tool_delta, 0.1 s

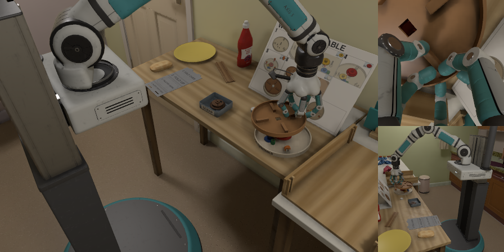R 313 682 842, -1 100 0, 99 1 14, 49, tips 0 -38 146, 8 -3 135, 19 23 144, -18 24 145, -12 -7 137. Camera 773, -4 65 76, 100 7 0

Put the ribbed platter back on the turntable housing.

R482513516500499500485t500526489i500500500m488482490r508480490l511499492
